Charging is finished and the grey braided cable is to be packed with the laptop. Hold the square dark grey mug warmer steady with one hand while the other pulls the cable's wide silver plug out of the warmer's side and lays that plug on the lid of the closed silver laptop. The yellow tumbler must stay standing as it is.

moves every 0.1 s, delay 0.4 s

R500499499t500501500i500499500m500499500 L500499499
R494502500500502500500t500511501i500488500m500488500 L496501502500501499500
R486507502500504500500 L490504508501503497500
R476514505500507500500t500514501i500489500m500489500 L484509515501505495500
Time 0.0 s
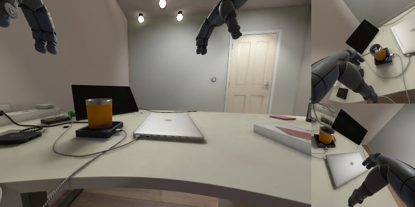C507 R542466325500600500464500593083t517489604i526592607m507592607e617459291 L445473300499600500535501406082t517511604i526408607m507408607e391451238

R468519507500509501500t500513500i500489500m500489500 L479513520501507494500
R463522509500511501500t500513500i500488500m500488500 L477515524502508493500
R461524509500512501500t500512500i500488500m500488500 L477516527502509493500
R461525509500512501500t500502500i500495500m500495500 L478517528502509493500
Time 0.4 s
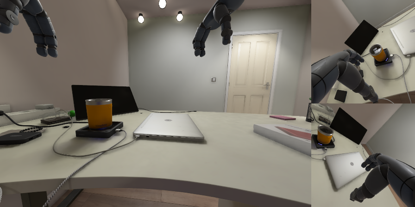C507 R537469327500600500470500595064t517501606i526580607m507580607e613458295 L441476304503600501531500405082t517511604i526408607m507408607e388455237

R461525509500512501500t501510498i500493498m500497499e461499518 L479518528502509492500
R461526509500512501500t500502500i500495500m500495500 L481520529502509492500
R461526510500512501500t500503500 L484521530503509492500e504519509
R462527510500512501500t500507499i500494499m500497500 L488522530503509492500e508518513
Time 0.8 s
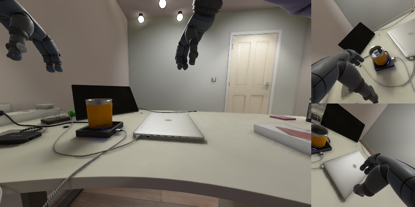C507 R520480331498600500487500599038t517514606i526567607m507567607e598457304 L432483316514599502518499402082t517511604i526408607m507408607e384465236

R462527509500513501500t502524493i500484494m500491497 L490524530502509493500e512519517
R463527509500512501500t500505499i500495498m500497499 L495525530502509493500
R463528510501512501500t499492502i500504501m500504501 L499526529502509492500
R465529509501512501500 L504527527502509492500
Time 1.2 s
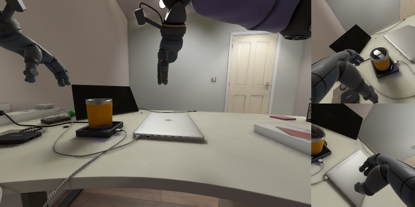C507 R503492336497600499505501600027t517519605i526562607m507562607e579458310 L425493330527596502504501400082t517511604i526408607m507408607e385473239

R465530509500512501500 L508529524502509493500
R468529509500511501500e456515495 L511529520502508494500
R471527507500509501500 L512527516502507495500
R477523505501505501500 L513522511501504497500
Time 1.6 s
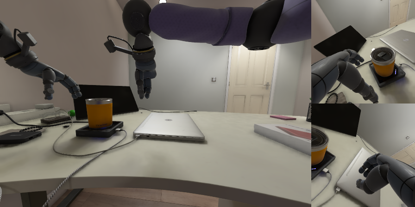C507 R486505341496600500524501597024t517521605i526561606m507561606e559464313 L424504343538592499490503401082t517511604i526408607m507408607e394482248

R483521504 L513520507
R489515504 L510513504
R493510502500500500500 L507508501501500500500
R497505500 L504503499
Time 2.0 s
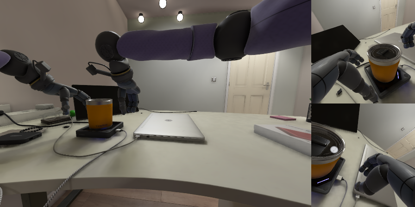C507 R473518345495600500537502593028t516518606i526562606m507562606e543471310 L429517351545589497481506402082t517511604i526408607m507408607e406488257

L502500498500500500500
hold
R501498499
L501498498
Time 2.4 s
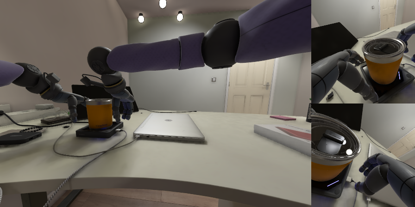C507 R469524346495600500537501593028t516518606i526562606m507562606e538474309 L432522353546589497481507402082t517511604i526408607m507408607e409490258

hold
hold
R501497498
hold
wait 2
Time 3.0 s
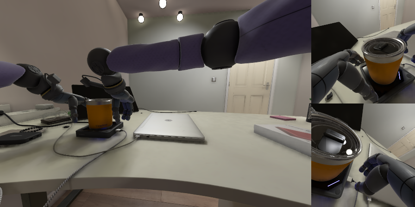C507 R469524346495600501537501593028t516518606i526562606m507562606e538474309 L432522354545589497480506402082t517511604i526408607m507408607e410490258

R499503500t501504500i500498500m500499500 L504502498t500497501i500503500m500501500
R497508500t501511498i500494499m500497500 L508506499t500484504i500512502m500506501
R496513500500501500500t501505499i500497500m500499500 L510509499500501500500t500496501i500503500m500502500
R497514500t500498500i500500501 L509510499t500481503i500515501m500508501
R498514500i500501500m500501500 L506510498t500504499i500498499m500498499
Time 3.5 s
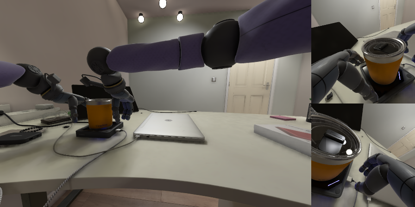C507 R469524346495600501537501593027t516519606i526562606m507562606e538475309 L432522354545589497481507402082t517510604i526409607m507409607e410490258

R499513500 L504508498t500491501i500508500m500503500
R500511499 L502506498t500509498i500496499m500496499
R501507498 L502505498t500508498
R501503499 L501504497
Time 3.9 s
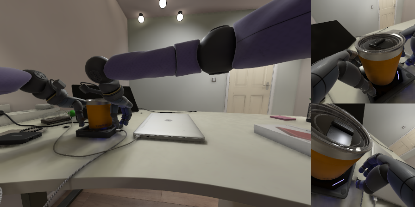C507 R467530347495600501538501592023t517522605i526560606m507560606e536478308 L435527354546589496480506402064t517497608i526417608m507417608e412493259

R501502499 L501504496t499506499
hold
L501504497t498503499
hold
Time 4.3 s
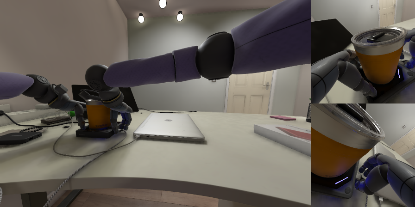C507 R467534347495600501538501592024t517521605i526560606m507560606e535481308 L436529355546589497480507402075t518505606i526414607m507414607e413494260

hold
R499499500t500505500i500496500m500496500
L501505496t497502499
R499498499i500496500m500496500 L502506496
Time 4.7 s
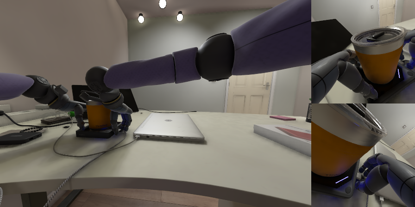C507 R467535347495600501538501592024t517521605i526560606m507560606e535481308 L436529355546589497480507402077t518506606i526413607m507413607e413494260

R499498499t500503500i500496500m500496500 L502507496
Rt500503500i500496500m500496500 Lt497502499
Rt500503500i500496500m500496500 L502508496t496502500
Rt500503500i500496500m500496500
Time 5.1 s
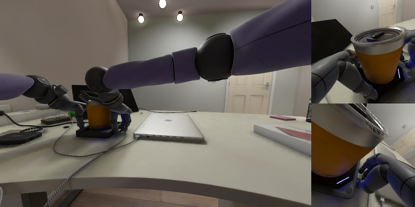C507 R466535347495600501538501592016t517525605i526557606m507557606e534481308 L436529355546589497480507402077t518507605i526413607m507413607e413494260

Rt500505499i500496499m500498500
Rt502521492i500486494m500493497
Rt504534483i500477487m500487494 Lt496502499m500499500
Rt505536479i500475485m500486493
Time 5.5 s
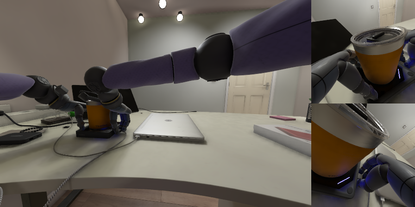C507 R466535347495600501538501592010t517527606i526553606m507553606e534481308 L436529355546589497480507402077t518507606i526414606m507414606e413494260

hold
R502498499t506536480m500486494
R504498498500501500500i500475485 Lt495501499
R506499498500502500500t506536479m500485493 L500508496
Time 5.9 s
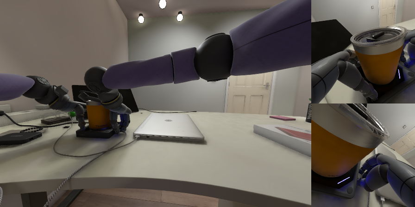C507 R466535347495600501538501592006t516530605i526551606m507551606e534481308 L436529355546589497480507402077t518507606i526414606m507414606e413494260

R508499499500502500500e504497502 L498508496
R510499499500503500500
R512499499500504500500 L496508496t494500500
R513499499499505499500 Lm500498500
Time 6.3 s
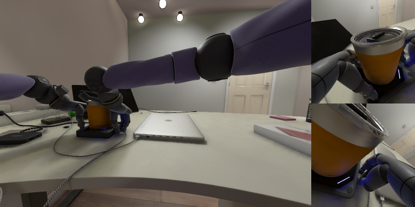C507 R467535346495600501539501592006t516530605i526551606m507551606e535481308 L436529355546589497479507402078t517507605i526414606m507414606e414494260

R514499499499505499500 Lt492500500
R514499498500505499500
R514499499500504499500 Lt490500499
R512500499499503498500 Lt489500499
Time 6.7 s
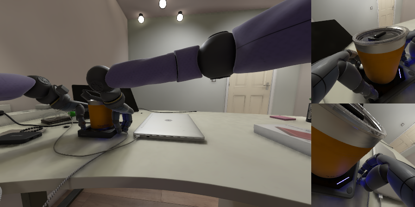C507 R469534346494600501543502590006t517530605i526551606m507551606e537480309 L437529355547588497478508403077t520507606i526414606m507414606e414494260

hold
Lt489500499
hold
R500499500
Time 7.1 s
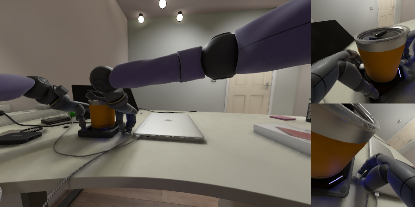C507 R473535346495600501547502588005t516530605i526551606m507551606e539480310 L436529355546589497480508402077t519506606i526413607m507413607e413494260

hold
R499499500
R499499500
Lt491500498
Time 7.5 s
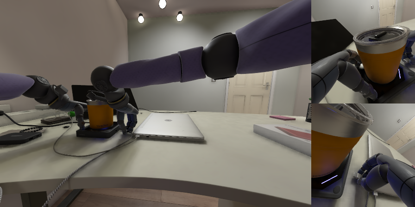C507 R473535346495600501547502588005t516530605i526551606m507551606e539480310 L436529355546589497480507402077t517506606i526413606m507413606e413494260

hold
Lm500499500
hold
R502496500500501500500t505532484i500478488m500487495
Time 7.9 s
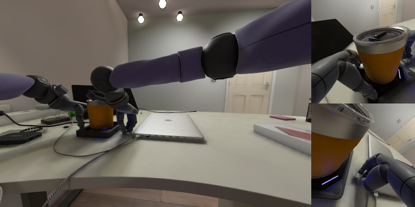C507 R473535346495600501547502588005t516530605i526551606m507551606e538480310 L436529355546589497480507402078t517506606i526413606m507413606e413494260

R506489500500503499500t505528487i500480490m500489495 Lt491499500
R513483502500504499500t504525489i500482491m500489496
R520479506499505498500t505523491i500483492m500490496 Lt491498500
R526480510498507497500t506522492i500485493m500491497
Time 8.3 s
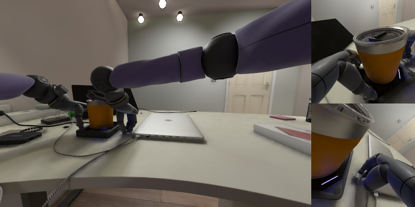C507 R473534346495600501548502588006t516530605i526551606m507551606e539480310 L436529355546589497480507402078t516507605i526413606m507413606e414493260

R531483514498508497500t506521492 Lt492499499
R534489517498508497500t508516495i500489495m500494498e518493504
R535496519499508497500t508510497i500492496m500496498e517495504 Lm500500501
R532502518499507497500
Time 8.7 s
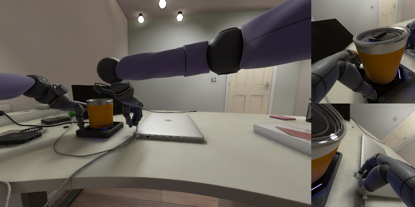C507 R481526348498600500555501584002t510532604i526549606m507549606e544476311 L436529355546589497480507402077t516506606i526413606m507413606e413493260

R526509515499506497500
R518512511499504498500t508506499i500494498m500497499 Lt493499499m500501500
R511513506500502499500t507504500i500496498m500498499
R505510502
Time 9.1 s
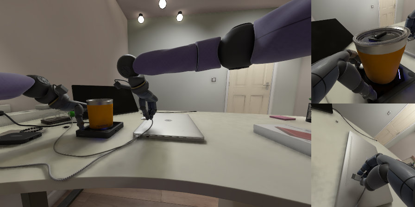C507 R496524356502600497564501576000t510534604i526549606m507549606e552474313 L436529355546589497480507402078t516507605i526413607m507413607e413493260

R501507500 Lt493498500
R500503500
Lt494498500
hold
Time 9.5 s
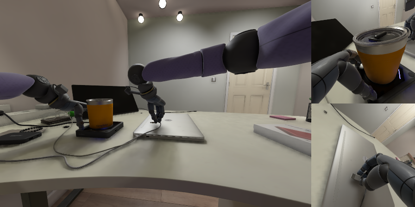C507 R502530360503600497567500574001t510532605i526549606m507549606e554477314 L436529355546589497480507402078t516507605i526413607m507413607e413493260

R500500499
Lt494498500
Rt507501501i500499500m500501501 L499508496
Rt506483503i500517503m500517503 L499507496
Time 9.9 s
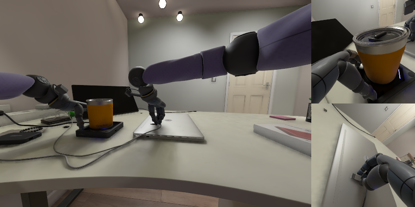C507 R502531360503600497567500574001t510533605i526549606m507549606e554478314 L436529355546589497480507402078t516506605i526413606m507413606e413493260

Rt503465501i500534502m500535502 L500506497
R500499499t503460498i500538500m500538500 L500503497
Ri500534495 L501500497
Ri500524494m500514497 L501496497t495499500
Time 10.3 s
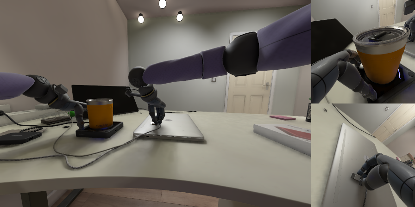C507 R502531360503600497567500574007t514529606i526552607m507552607e554478314 L436529355546589497480507402077t516506606i526413606m507413606e413493260

R500496499i500512496 L500492497t497499500
R500493499i500502499 L498488497
R501489498i500498501 L496485498t502500500
R502484498i500497501 L494484498t504501500
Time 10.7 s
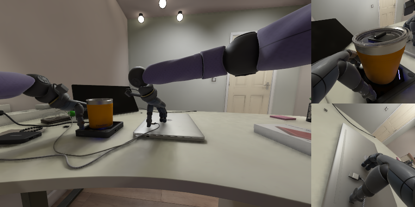C507 R502531360504600497567500574083t517491605i526592606m507592606e555478313 L436528355545589496480506402077t513506605i526413607m507413607e413493260

R502477497 L491482497t504501500
R503469494e501484499 L486481494
R506465490e506476498 L483481492
R508464486e509472497 L482482491
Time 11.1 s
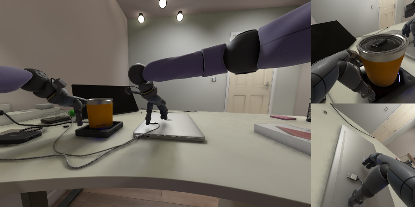C507 R502527359504600497567500574083t517489604i526593606m507593606e555476313 L434523355545589496480506402076t514505606i526413607m507413607e412490260

R509468483e510472496 L483485491
R510474483e509473495 L485487492
R509480485e507481496 L488490493
R507487489e505488497 L492492494
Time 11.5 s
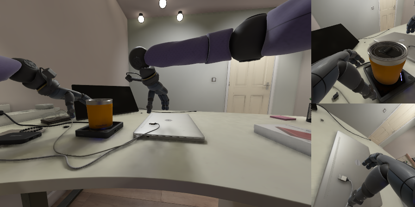C507 R504513356504600497567500574083t517489604i526592606m507592606e559466313 L427516353545589496480507402077t516506606i526413607m507413607e410486259

R504493492e502493498 L495496495
R502496496e499497499
hold
hold
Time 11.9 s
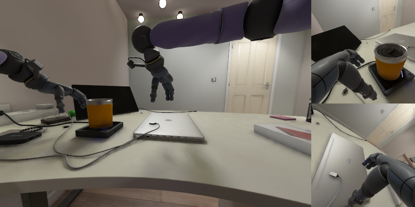C507 R508504350504600497567500574083t517489604i526592606m507592606e563456311 L421512351545589496480507402077t516506606i526413607m507413607e407484258

hold
hold
hold
hold
R501499498
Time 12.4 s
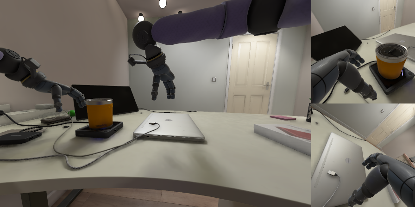C507 R508503349504600497567500574083t517489604i526592606m507592606e564455310 L420511351545589496480507402077t516506606i526413607m507413607e407484258

hold
hold
hold
hold
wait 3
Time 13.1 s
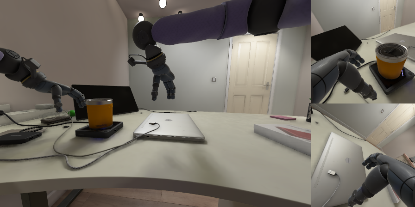C507 R508503349504600497567500574083t517489604i526592606m507592606e564455310 L420511351545589496480507402077t516506606i526413607m507413607e407484258

hold
hold
hold
hold
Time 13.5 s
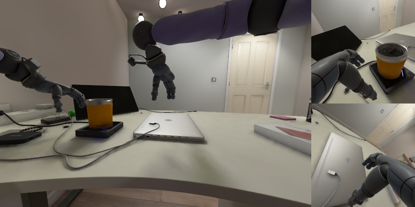C507 R508503349504600497567500574083t517489604i526592606m507592606e564455310 L420511351545589496480507402077t516506606i526413607m507413607e407484258

hold
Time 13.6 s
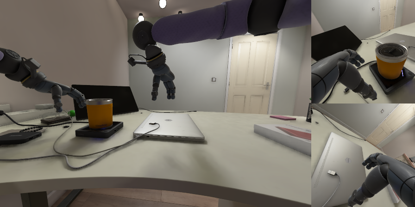C507 R508503349504600497567500574083t517489604i526592606m507592606e564455310 L420511351545589496480507402077t516506606i526413607m507413607e407484258

hold
hold
hold
hold
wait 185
done
